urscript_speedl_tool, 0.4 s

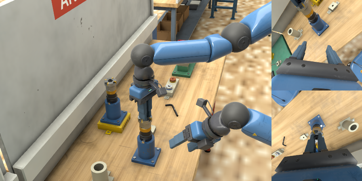R 2 650 876, 0 100 0, -67 0 -75, 14. L 118 699 766, -59 74 32, 81 51 31, 68. Camera 849, -2 53 85, 100 5 0

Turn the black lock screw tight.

speedl(in_tool([0.000, 0.001, 0.000, 0.00, 0.00, 2.06]), a=5) # right
rq_move(254) # right
speedl(in_tool([0.000, 0.000, 0.000, 0.00, 0.00, 0.00]), a=5) # left
rq_move(71) # left
